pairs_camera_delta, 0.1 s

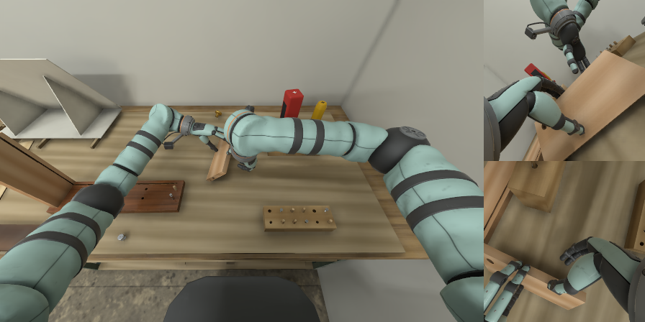R -19 -9 518, -57 0 82, 67 58 47, 41, tips 13 12 104, 18 67 105, 4 67 105. L -66 -51 572, 58 57 58, -80 26 54, 61, tips 12 -4 106, 18 -78 106, 3 -79 105. Base. Head 0 42. Camera 481, 0 -62 -79

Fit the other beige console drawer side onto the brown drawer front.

R: position x=-5 y=+1 z=+7 grip=-4 thumb thumb_x=+0 thumb_y=+5 thumb_z=+0 index index_x=+0 index_y=-3 index_z=+0 middle middle_x=+0 middle_y=-2 middle_z=+0 | L: position x=+1 y=+5 z=+5 rotation rx=-0.3 ry=+0.4 rz=-0.3 grip=-15 thumb thumb_x=+1 thumb_y=-17 thumb_z=+0 index index_x=+0 index_y=+16 index_z=+0 middle middle_x=+0 middle_y=+7 middle_z=+0 | base forward=+0 left=+0 turn_left=+0.0
